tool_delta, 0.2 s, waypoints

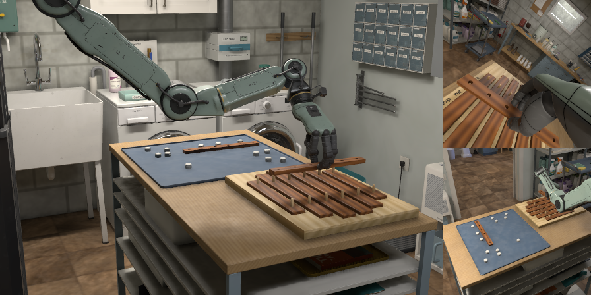R 272 453 1497, 0 100 0, 41 0 -91, 25, tips 20 34 149, 31 77 150, 9 78 150, -13 51 67. Base. Camera 568, 0 27 96, 100 0 0

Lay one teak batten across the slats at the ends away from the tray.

R497549497500500500485t502520495i498490497m499490496r500499501 B500500500
